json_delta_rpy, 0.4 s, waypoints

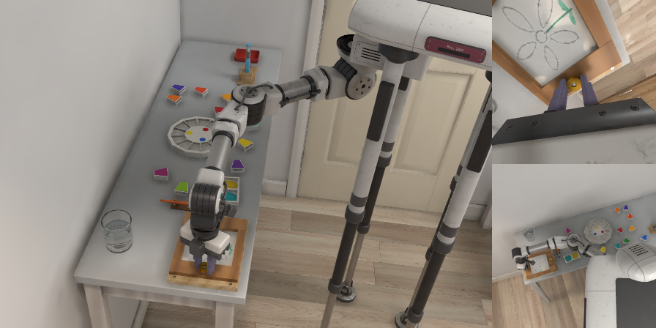R 369 653 46, 0 0 -100, -100 5 0, 25. Base. Camera -74 1442 1099, 32 -71 -63, -89 -44 5

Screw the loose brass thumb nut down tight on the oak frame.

{"arm": {"position": {"x": 0.8, "y": -0.1, "z": -0.1}, "rotation": {"roll": 0.4, "pitch": -0.3, "yaw": -49.3}, "grip": 0.01}, "base": {"forward": 0.0, "left": -0.2, "turn_left": 0.0}}
